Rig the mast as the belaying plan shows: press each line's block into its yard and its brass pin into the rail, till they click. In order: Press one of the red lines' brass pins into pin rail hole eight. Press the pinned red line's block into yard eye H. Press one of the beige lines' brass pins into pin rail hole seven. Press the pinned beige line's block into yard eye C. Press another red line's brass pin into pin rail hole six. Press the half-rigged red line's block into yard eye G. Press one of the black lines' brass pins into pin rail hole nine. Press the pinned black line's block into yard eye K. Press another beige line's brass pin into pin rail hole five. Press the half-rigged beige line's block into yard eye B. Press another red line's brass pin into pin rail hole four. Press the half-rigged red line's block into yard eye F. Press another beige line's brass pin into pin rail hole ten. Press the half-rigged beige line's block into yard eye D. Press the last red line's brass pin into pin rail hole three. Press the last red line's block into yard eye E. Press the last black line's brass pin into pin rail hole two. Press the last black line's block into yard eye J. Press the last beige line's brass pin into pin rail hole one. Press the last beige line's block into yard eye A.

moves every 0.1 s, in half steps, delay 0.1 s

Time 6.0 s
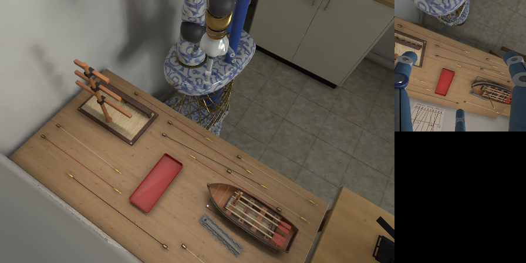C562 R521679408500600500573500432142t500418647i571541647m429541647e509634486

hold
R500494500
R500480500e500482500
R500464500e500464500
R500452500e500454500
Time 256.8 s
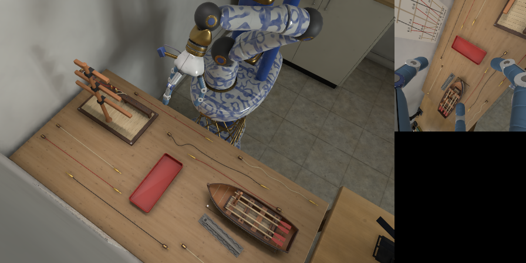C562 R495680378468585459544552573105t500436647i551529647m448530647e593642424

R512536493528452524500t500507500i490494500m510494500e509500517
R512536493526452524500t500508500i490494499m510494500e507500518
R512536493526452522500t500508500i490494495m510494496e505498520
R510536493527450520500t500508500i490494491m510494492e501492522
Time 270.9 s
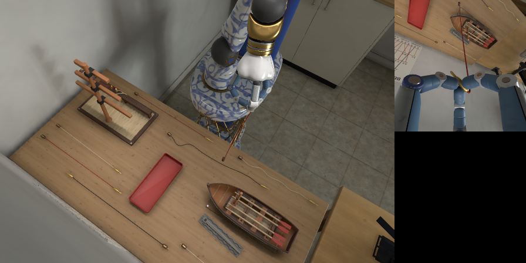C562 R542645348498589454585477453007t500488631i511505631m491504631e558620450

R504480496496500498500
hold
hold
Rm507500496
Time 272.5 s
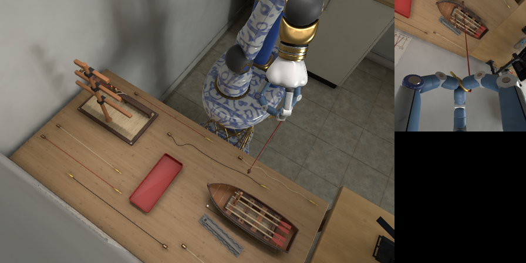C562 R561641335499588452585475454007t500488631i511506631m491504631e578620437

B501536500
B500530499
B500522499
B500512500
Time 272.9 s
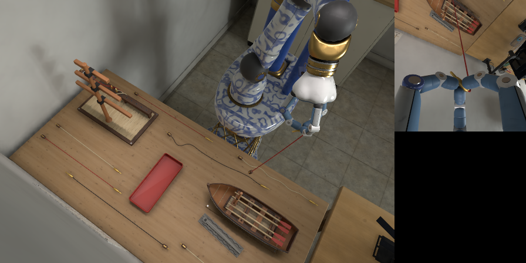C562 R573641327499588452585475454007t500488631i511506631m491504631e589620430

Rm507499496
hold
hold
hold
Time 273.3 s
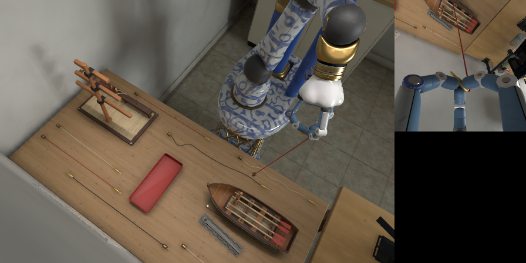C562 R574641327499588452585475454007t500488631i511506631m491504632e589620429

hold
hold
hold
hold
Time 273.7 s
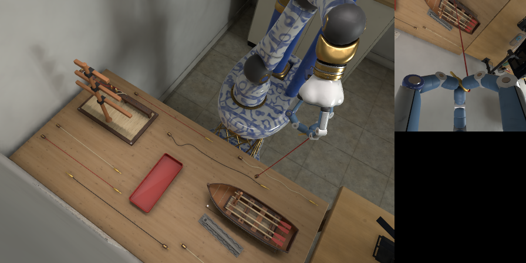C562 R574641326499588452585475454007t500488631i511506631m491504632e589620429

hold
hold
Rt500499500
Re482496505
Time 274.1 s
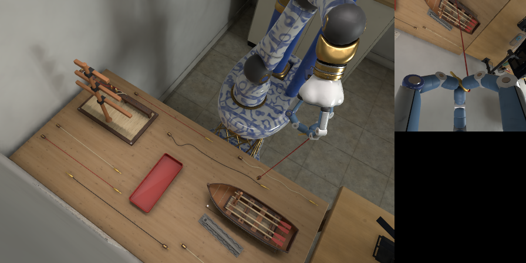C562 R574641326499588452585475454007t500488631i511506631m491504632e589620429

Re468494508
Re464494508
Re468496506
Re472496506
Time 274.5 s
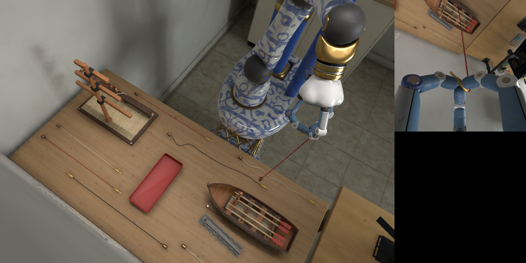C562 R574641326499588452585475454007t500487631i511506631m491504631e583618431

Re476496504
Re478498503
R500498504502504498500
R500500506502510498500
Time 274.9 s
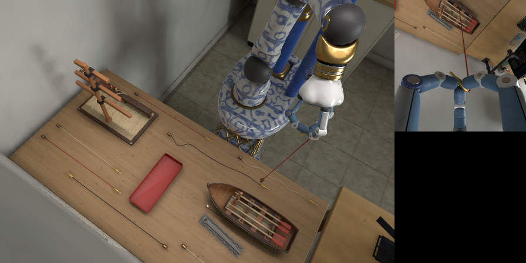C562 R574641326499588452585475454007t500487631i511506631m491504631e578618431

R501502512506522496500e496500500
R503502518507532491500
R505502522511542487500
R506502526513548487500t500501500
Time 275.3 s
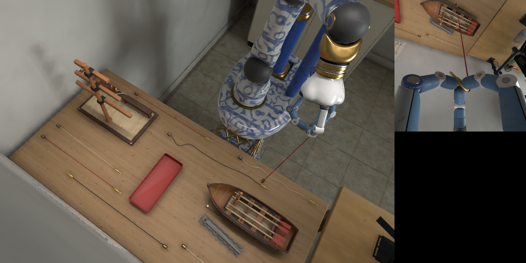C562 R574641329495590456574474438007t500487631i511506631m491504631e578618431

R506504528511552489500
R506504530511556489500
R506508530509554491500
R504514526509548491500
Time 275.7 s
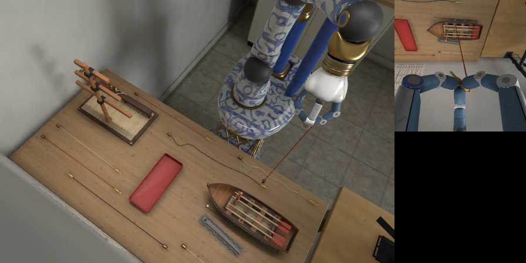C562 R576642336488594467542475413007t500488631i511506631m491504632e579618430

R503528520508538493500
R503542514506530496500
R503558508504518498500
R502570504
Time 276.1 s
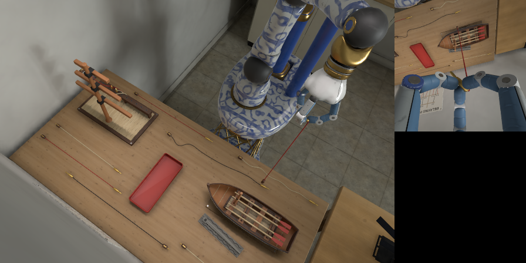C562 R576650340484595475517478404007t500488631i511506631m491504632e580618432

R500578502500502500500
R500580500
R500580500
R498580500
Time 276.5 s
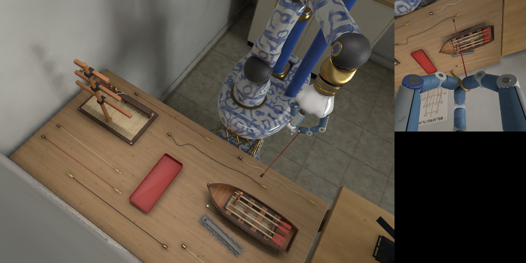C562 R576666340484596475515478404007t500488631i511506631m491504632e583619436

R498580500
R500580500
R496574502
R488566505
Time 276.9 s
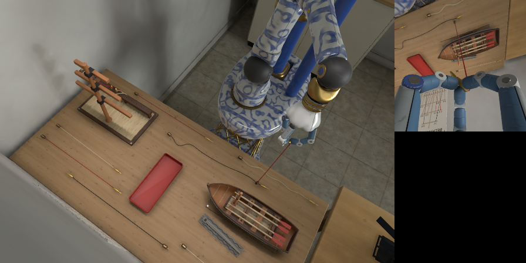C562 R576683340484596476515478404007t500488631i511506631m491504632e583619436

R472552506
R456534509
R439516514
R425502517
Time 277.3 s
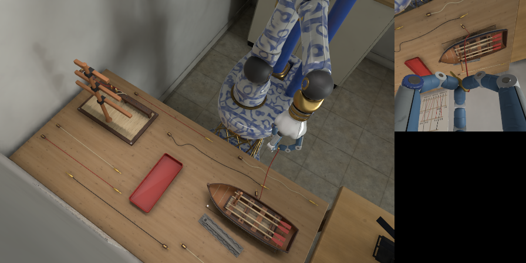C562 R569693341484596475516478404007t500488631i511506631m491504632e583619437

R419494519
R415492518
R413492518
R415492520
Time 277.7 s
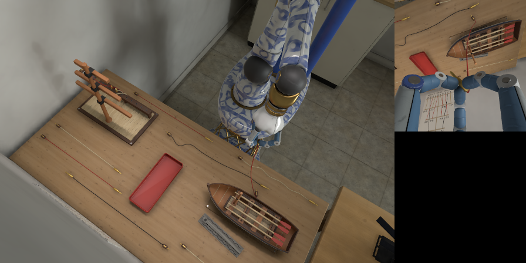C562 R552692345484596475516478404007t500488631i511506631m491504632e582619438

R415492520
R415492520t500500501
R415492520
R417492522
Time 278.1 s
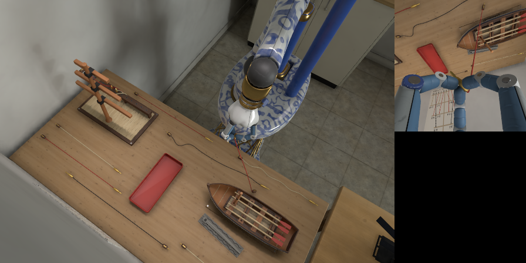C562 R534691349485596475516478404007t500488631i511506631m491504632e580618436

R425494523
R435496522
R451496519
R469498516
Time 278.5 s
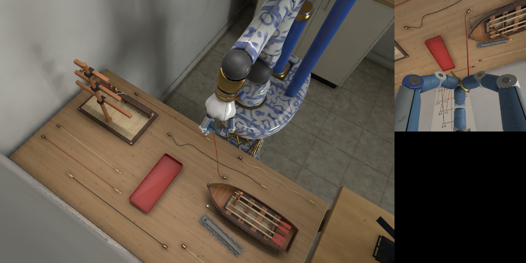C562 R519690354485596475516478404007t500487632i511506631m491504632e577618434

R485498511t500501499
hold
hold
hold
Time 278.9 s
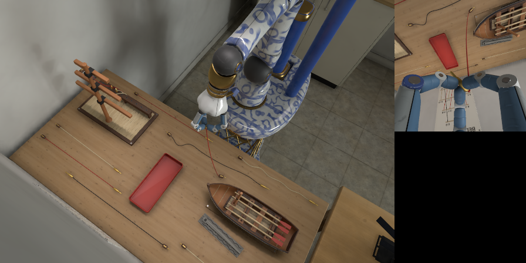C562 R516690356484596475516478404007t500488631i511506631m491504632e577618434

hold
R500500500
Rm507499495
R494500504
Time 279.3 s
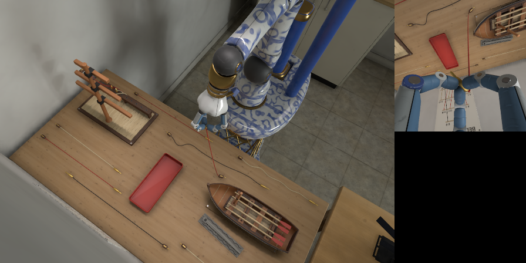C562 R516690356484596476516478404007t500488631i511506631m491504632e577618434

R487500513
R472500524
R458500535
R445500548
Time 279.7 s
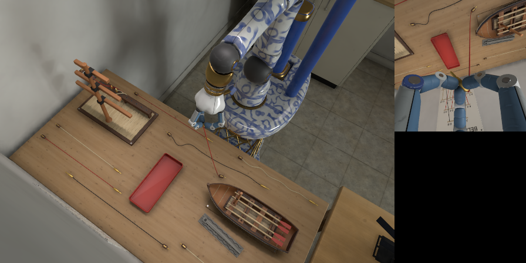C562 R512690359484596475515478404007t500488631i511506631m491504632e576618434

R436498556
R430498563i494498496
R428500563
R426500563500500502500
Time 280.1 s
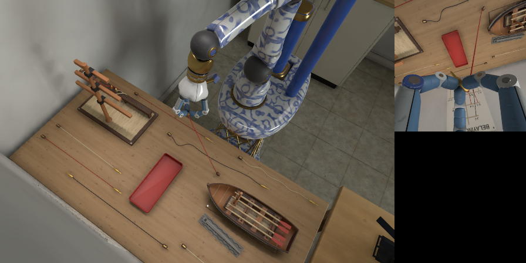C562 R499690371485596475516478404007t500488631i511506631m491504631e573618433

R428500561
R428500563500502502500
R428504563498502502500
R428508563496504502500
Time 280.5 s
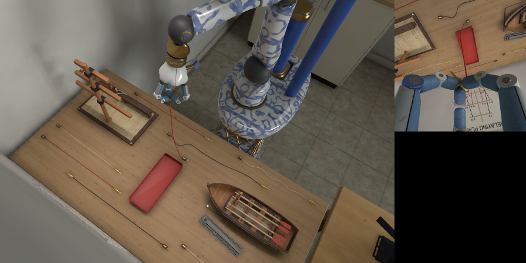C562 R483690384484595475515477404007t500488631i511506631m491504631e567618429

R430512561494508502500
R432518561492512503500
R432522561488512503500
R432526561486514503500
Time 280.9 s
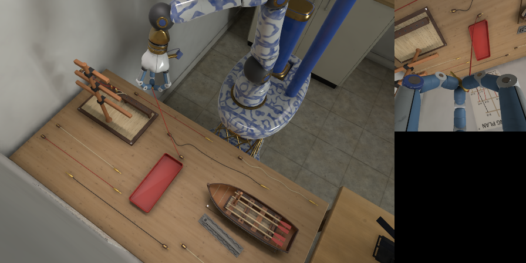C562 R468693397482594471510472404007t500488631i511506631m491504631e558619426

R432528561486514505500
R436532558486516505500t500500501
R438536556486516503500
R437538554486516503500
